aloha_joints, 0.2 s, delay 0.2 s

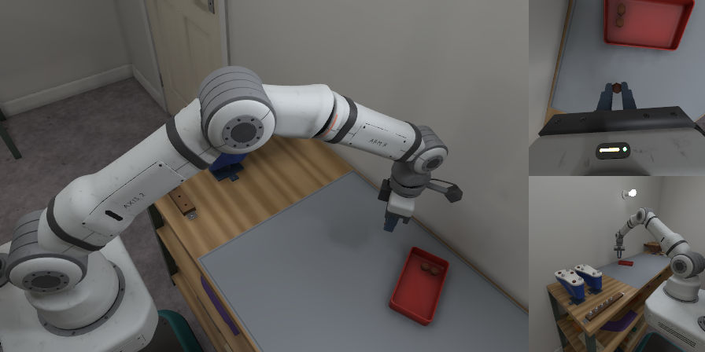R joints 20 49 70 0 61 -144, 686 -234 116, 0 0 -100, -83 -56 0, 16. Torso joints 441. Base. Camera 148 -484 810, 40 55 -73, 82 -57 2
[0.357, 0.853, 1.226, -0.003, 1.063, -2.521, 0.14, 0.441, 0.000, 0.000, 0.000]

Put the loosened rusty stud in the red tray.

[0.477, 1.048, 0.895, 0.001, 1.196, -2.595, 0.00, 0.441, 0.000, 0.000, 0.000]
